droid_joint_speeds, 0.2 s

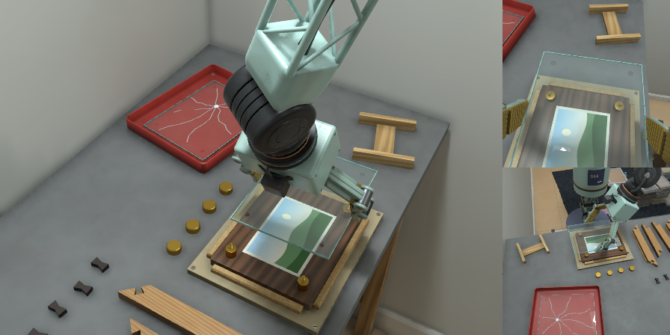R joints 1 44 117 -62 35 -35, 715 -178 89, 1 -51 -86, -100 -2 0, 169. Torso joints 168. Camera 456 507 808, 35 -65 -68, -87 -49 2

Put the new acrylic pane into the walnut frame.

[-0.17, 0.09, -0.08, 0.18, 0.08, 0.07, 0.09, 0.000]
